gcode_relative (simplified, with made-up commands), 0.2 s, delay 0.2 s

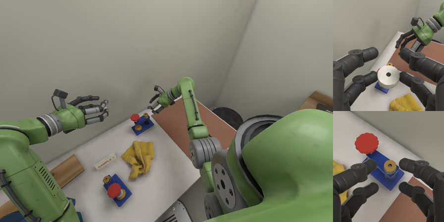R 602 -199 1067, 44 55 -71, 78 -63 0, 28, tips 18 -22 147, 18 22 146, -18 22 147, -18 -22 147. L 511 32 1283, 54 -74 -41, -81 -59 0, 27, tips 18 21 147, 18 -21 147, -18 -21 146, -18 22 147. Base. Head -27 50. Camera 102 -37 1648, 57 -29 -77, -46 -89 0

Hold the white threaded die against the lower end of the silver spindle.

T1 G91 G1 X0.0 Y0.5 Z0.1 A0.0 B0.0 C0.0 S28.3
T2 G91 G1 X0.0 Y0.5 Z0.0 A0.0 B0.0 C0.0 S26.8
M100 (base) 8.1 -41.2 -0.6
